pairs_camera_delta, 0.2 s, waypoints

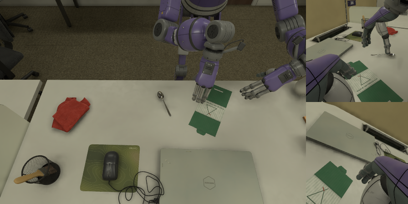R 204 -50 708, 6 40 91, -34 87 -36, 89, tips 15 -5 124, 21 98 125, 4 98 125, -12 99 122. L 398 -76 721, -34 12 93, 72 -61 34, 96, tips 15 12 123, 21 -106 124, 4 -106 125, -13 -107 122. Base. Camera 718, -1 -52 -86

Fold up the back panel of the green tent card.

R: position x=+0 y=+0 z=+0 grip=-1 thumb thumb_x=+0 thumb_y=+1 thumb_z=+0 index index_x=+0 index_y=+0 index_z=+0 middle middle_x=+0 middle_y=+0 middle_z=+0 ring ring_x=+0 ring_y=-1 ring_z=+0 | L: position x=+0 y=+0 z=+1 rotation rx=-0.2 ry=+0.0 rz=-0.5 | base forward=+5 left=+46 turn_left=-4.1
